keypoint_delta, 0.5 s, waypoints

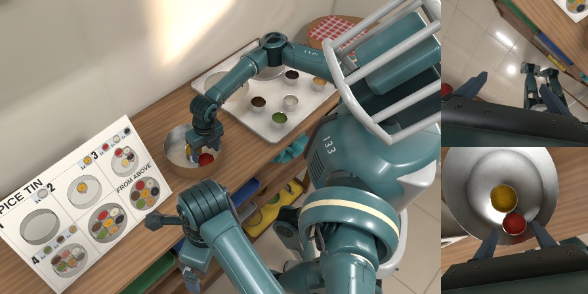R -45 929 699, 0 100 0, 80 0 60, 70. L -24 674 257, 0 100 0, 36 0 93, 110. Base. Camera 1006, 0 79 61, 100 0 0

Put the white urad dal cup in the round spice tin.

R569457562489500523513500478 L500500500 B500500500
